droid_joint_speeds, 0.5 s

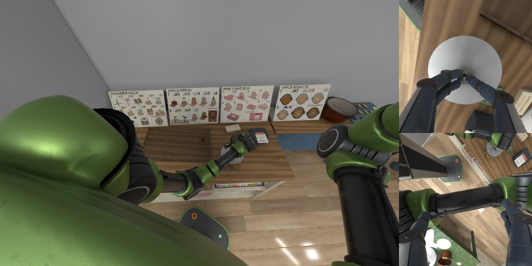R joints -4 76 129 -3 115 2, 274 -204 1500, 0 0 -100, 100 0 0, 126, tips 0 -75 146, 12 74 147, -12 74 147. L joints -24 15 89 -38 -92 -110, 562 81 923, 0 -1 -100, 62 78 -1, 11, tips 0 13 145, 12 -15 147, -12 -16 147. Torso joints 709. Base. Head 33 54. Camera 97 39 1706, 49 32 -81, 54 -84 0

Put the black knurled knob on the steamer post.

[0.00, 0.00, 0.00, 0.00, 0.00, 0.00, 0.00, 0.000, 0.000, 0.000, 0.000, 0.000, 0.000, 0.000, 0.000, 0.000, 0.00, 0.00, 0.00, 0.00, 0.00, 0.00, 0.80, 0.000, 0.026, 0.006, 0.000, -0.019, 0.004, 0.000, -0.018, 0.004, 0.000, 0.000, 0.000, 0.000, 0.00, 0.00]
